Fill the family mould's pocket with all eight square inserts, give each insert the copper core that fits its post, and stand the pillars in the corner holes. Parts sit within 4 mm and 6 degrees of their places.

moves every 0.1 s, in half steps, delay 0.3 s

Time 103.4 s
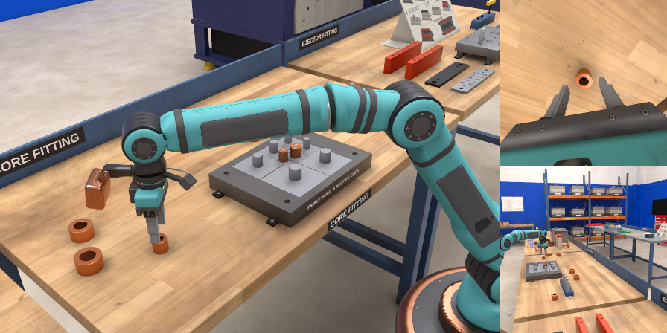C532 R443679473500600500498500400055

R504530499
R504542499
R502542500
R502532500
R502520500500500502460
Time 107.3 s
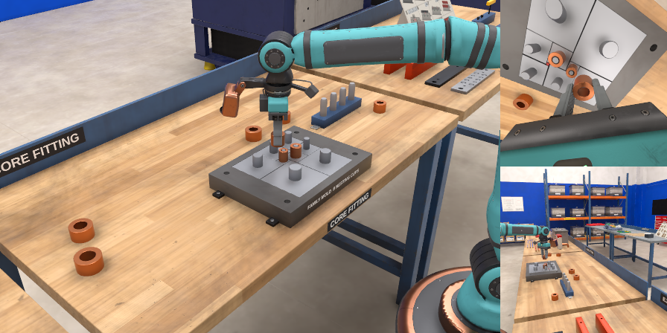C532 R515660548500600500498500400033

R552536556
R531540532
R516534514
R507518505
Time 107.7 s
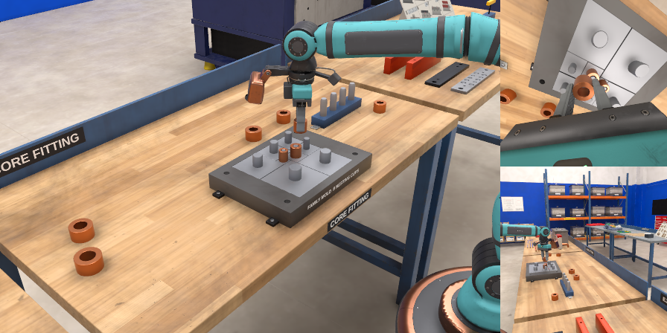C532 R529662563500600500498500400033

hold
R502500500
hold
hold
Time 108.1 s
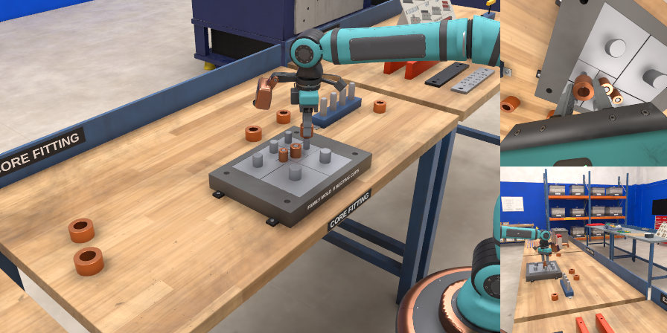C532 R532667566500600500498500400033

R502498500
R502500500
R502504500
R502508500
R502510500
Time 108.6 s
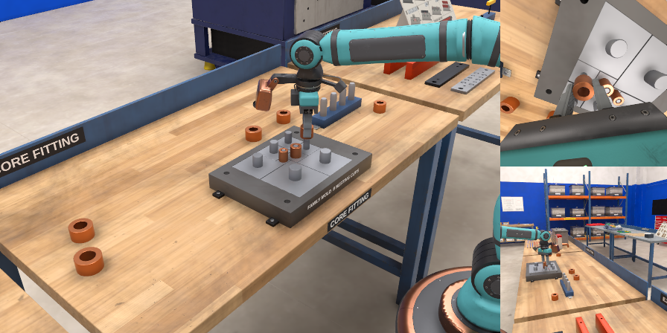C532 R532668566500600500498500400033

R502510500
R502510500
R502510500
R502512500
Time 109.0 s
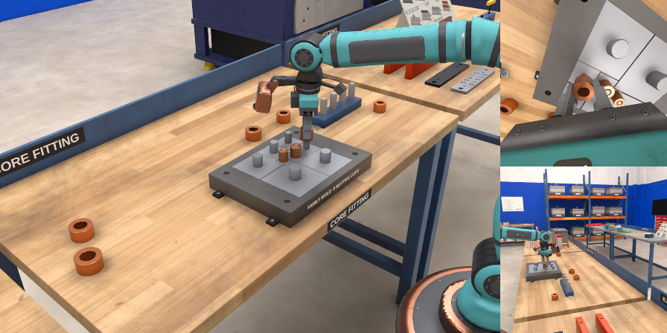C532 R532670566500600500498500400033

R502512500
R502512500
R502512498
R502512498
